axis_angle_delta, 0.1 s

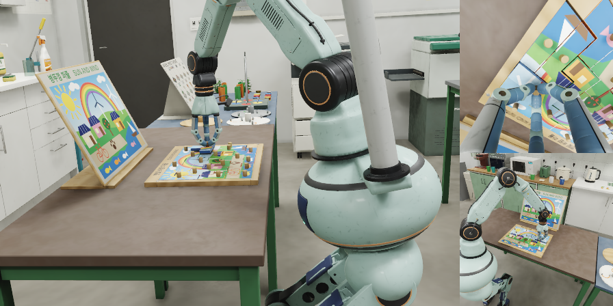R 317 -345 44, 1 -1 -100, -16 99 -1, 6, tips 0 -11 146, 9 5 146, -10 6 146. Base. Camera 96 1158 402, 10 -96 -26, -99 -9 -6

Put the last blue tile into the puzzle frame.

position: 0.1 0.0 -0.1; rotation: -0.87 -0.32 0.38 1.6; gripper: 0.0; thumb: 0.0 1.5 -0.8; index: -1.8 -1.2 -1.3; middle: 1.8 -1.0 -1.2
base: 0.0 0.0 0.0
